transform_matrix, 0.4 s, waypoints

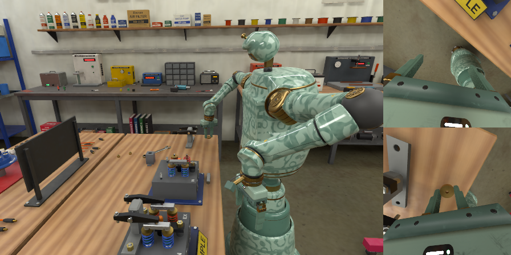R 276 -453 45, 1 0 -100, -91 -42 -1, 32. L 222 430 136, 0 0 -100, 30 -95 0, 110. Base. Camera 408 1039 661, -1 -94 -35, -100 2 -1
right matrix: 0.419 -0.908 0.013 0.276 -0.908 -0.419 0.000 -0.453 0.005 -0.012 -1.000 0.045; gripper: 0.032
left matrix: 0.955 0.297 0.003 0.222 0.297 -0.955 -0.004 0.430 0.002 0.005 -1.000 0.136; gripper: 0.110
base: 0.000 0.000 0.000

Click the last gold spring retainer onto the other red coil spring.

right matrix: 0.419 -0.908 0.011 0.315 -0.908 -0.419 0.003 -0.320 0.002 -0.011 -1.000 0.097; gripper: 0.000
left matrix: 0.955 0.297 0.002 0.223 0.297 -0.955 -0.005 0.431 0.001 0.005 -1.000 0.136
